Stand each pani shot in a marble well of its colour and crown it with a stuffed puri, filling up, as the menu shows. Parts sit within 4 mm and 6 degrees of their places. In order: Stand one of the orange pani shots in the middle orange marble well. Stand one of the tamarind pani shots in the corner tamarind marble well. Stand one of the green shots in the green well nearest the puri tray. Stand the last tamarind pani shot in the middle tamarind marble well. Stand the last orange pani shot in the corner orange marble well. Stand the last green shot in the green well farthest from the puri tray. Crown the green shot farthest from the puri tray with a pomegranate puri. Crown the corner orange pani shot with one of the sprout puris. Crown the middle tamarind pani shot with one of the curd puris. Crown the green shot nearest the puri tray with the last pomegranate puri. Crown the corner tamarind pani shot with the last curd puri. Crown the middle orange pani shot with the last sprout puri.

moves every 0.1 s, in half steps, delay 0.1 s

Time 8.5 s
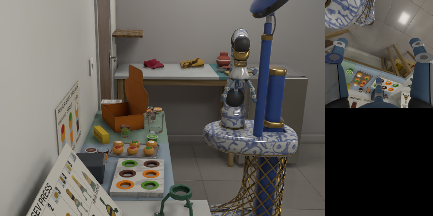C517 R592613677500600500493500400142t500418647i571541647m429541647e605555758

hold
R500494500
R500480500e500482500
R500466500e500464500
R501464502e500458500
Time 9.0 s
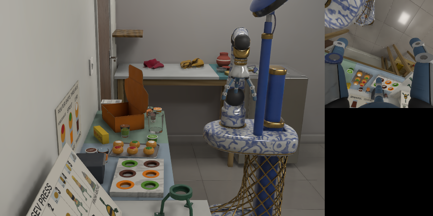C517 R592610677500600500493500400142t500418647i571541647m429541647e605554757

R500470500e500466500
R500484500e500482500
hold
hold
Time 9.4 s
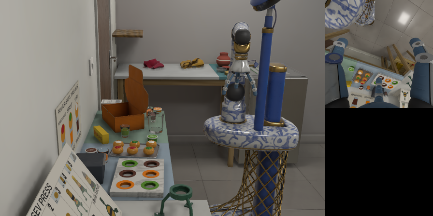C517 R592605677500600500493500400142t500418647i571541647m429541647e605546757

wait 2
B500501500
B502507502
B504516505
B506526508
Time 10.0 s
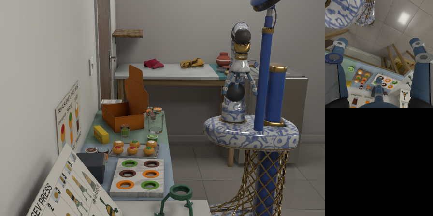C517 R592605676500600500493500400142t500418647i571541647m429541647e605547756

B507534510
B509540512
B510545514
B510547514
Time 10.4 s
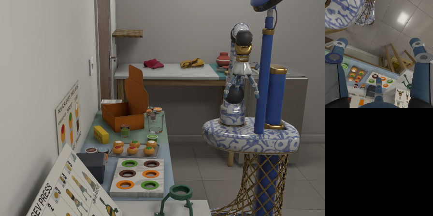C517 R591605661500600500496500400142t500418647i571541647m429541647e601547742

B510547514
B510545514
B510542513
B509537511
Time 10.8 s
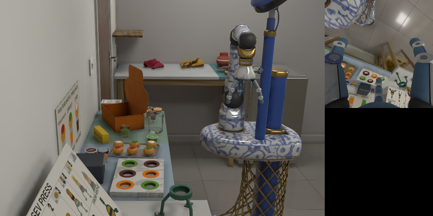C517 R589605639500600500501500400142t500418647i571541647m429541647e597547721

B507530509
B504520506
B502511503
hold
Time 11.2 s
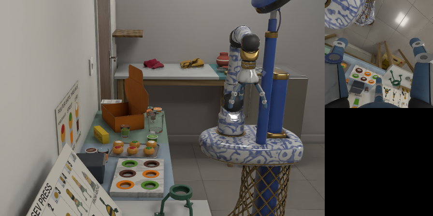C517 R589605625500600501503501400142t500418647i571541647m429541647e594547707

hold
hold
hold
hold
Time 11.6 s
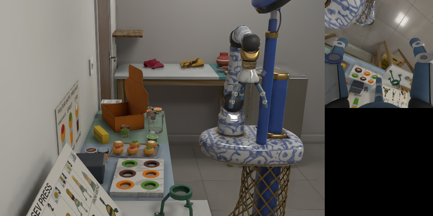C517 R589605625500600500504500400142t500418647i571541647m429541647e594547706

hold
R484506503t500502500i498499500m502499500
R465516509t500508500i493496500m507496500
R438526517t500512500i490494500m510494500
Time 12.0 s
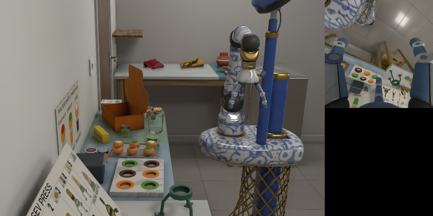C517 R588605625500600500504500400142t500419647i570541647m430541647e594547706

R419536525t500511500i491495500m509495500
R410542530t500508500i491495500m509495500
R408542534t500506500i491495500m509495500
R412542539t500505500i491495500m509495500
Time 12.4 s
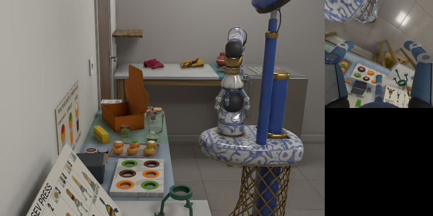C517 R571613630501600500504500400120t500432647i559534647m441534647e592546709

R414542545t500505500i491495500m509495500
R418540552t500507500i491495500m509495500
R422540557t500507500i491494500m509494500
R426538561t500508500i490494500m510494500
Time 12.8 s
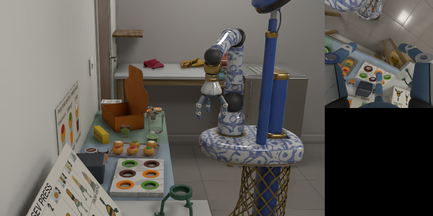C517 R552623640501600500504500400099t500439647i548528647m452528647e590546711

R430536566t500508500i491495500m509495500
R435534575t500508500i496498500m504498500
R440532581t500508500i496498500m504498500
R447530585t500509500
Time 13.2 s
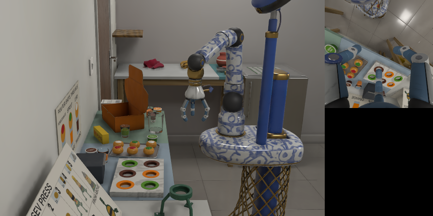C517 R536631655501600500504500400077t500449647i538522647m462522647e589546713

R451528590t500502499i494497499m506497499
R456524593t500501500i499500500m501500500
R460520595t500502500
R464518597i502501500m498501500
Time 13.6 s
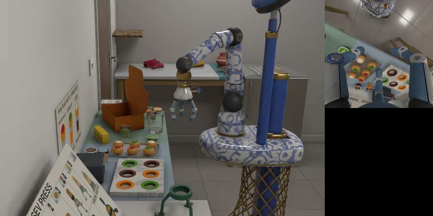C517 R525637674501600500504500400068t500455647i535520647m465520647e589546717

R469514598t500503500
R471512601
R474510602
R477510605
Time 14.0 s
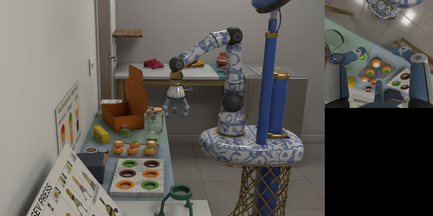C517 R518641696500600499504499400068t500458647i536521647m464521647e589546721

R478508603
R480506602
R480504602
R481504604
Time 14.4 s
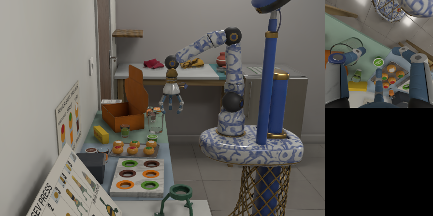C517 R513643720500600499504499400068t500458647i536521647m464521647e587546721

R479502605e453506461
R478502603
R477500602
R477502605
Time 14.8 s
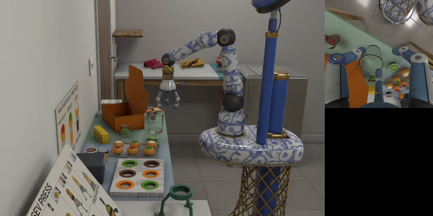C517 R509643743500600499504499400068t500458647i536521647m464521647e577548713

R475502606
R472502606
R470504603e420538527
R467506600e422542535
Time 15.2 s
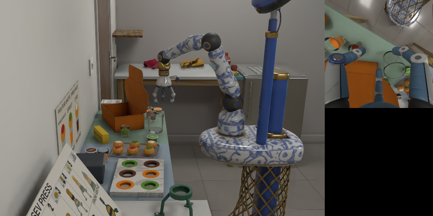C517 R504644766501600500504500400068t500458647i536521647m464521647e559554713

R463508598e427544547
R456512596e432550559
R449518591e437558565
R443526581e441564564
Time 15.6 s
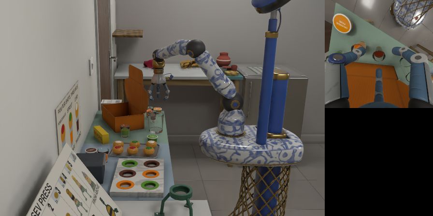C517 R496646788501600500504499400068t500458647i536521647m464521647e542564724

R440534568
R453538543
R472532519
R487516503
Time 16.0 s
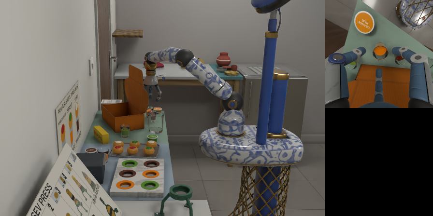C517 R485653803501600499504499400068t500458647i536521647m464521647e531578738

hold
R499500498
hold
hold
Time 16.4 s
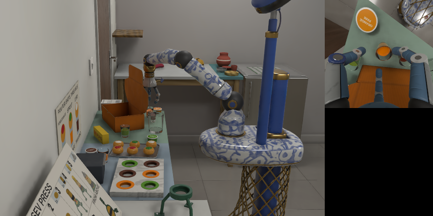C517 R483656804500600500504500400068t500458647i536521647m464521647e530579738

hold
R499502493
R501506486
R501518480
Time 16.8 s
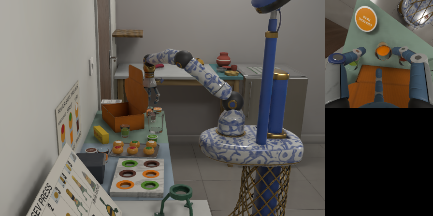C517 R483656803500600500503500400068t500458647i536521647m464521647e530579738

R500534479
R501544486
R500546494t500503500i498498500m502498500
R500534500t500505500i496497500m504497500
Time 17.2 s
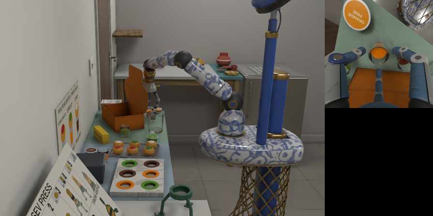C517 R483664799500600500503500400068t500458647i536521647m464521647e529579735

R500520500t500505500e492510497
R500510500t500506500i495498500m505498500
R499506498t500506500i495498500m505498500
R500502500t500506500i495498500m505498500
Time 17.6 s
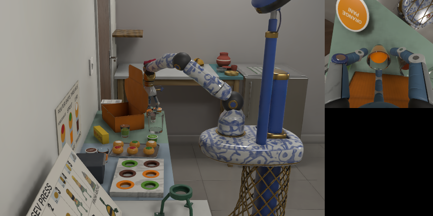C517 R483668799500600500503500400057t500464647i532518647m468518647e528581735

Rt500506500i496497500m505497500
Rt500506500i496497500m504497500
Rt500501500i495497500m504497500
R500498500i500499500m504497500
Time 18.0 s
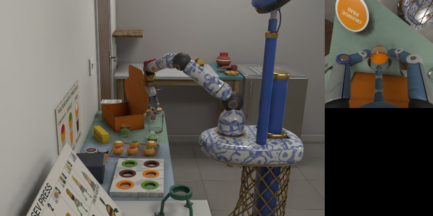C517 R483668799500600500503500400046t500471647i528516647m473515647e528581735

R502488499t500503499i498498499m502499499
R503472497t500508498i494496498m506498498
R511448488500498500500t500512496i488494495m509495496
R517428477500496500500t500511496i487493495m511494496
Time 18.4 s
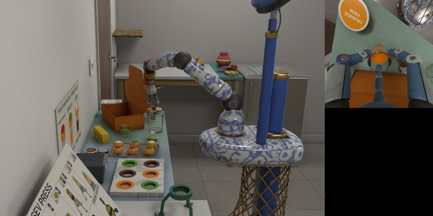C517 R484664798500600500504500400044t500471647i528516647m475515647e529580735

R526420457500494500500m511493496
R533424440500492500500t500509497i488492496e548442448
R535434427500490500500e554444443
R535446417499490498500e562446444
